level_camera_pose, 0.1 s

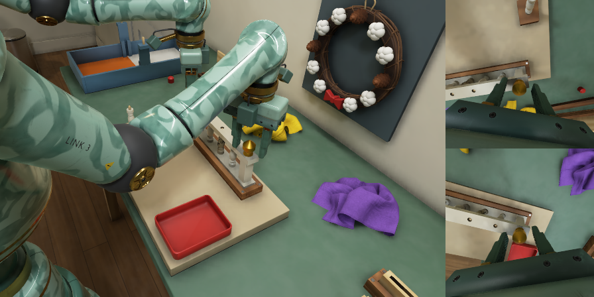R 78 416 519, 0 100 -1, 87 0 -50, 50. L -62 416 740, 0 100 0, -14 0 99, 51. Base. Camera 561, 3 63 77, 100 -5 0
R519604380500600499587500450050 L485604435500600500486500599051 B500500500

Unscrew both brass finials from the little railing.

R519605380500600500587500450050 L485605435500600500486500599051
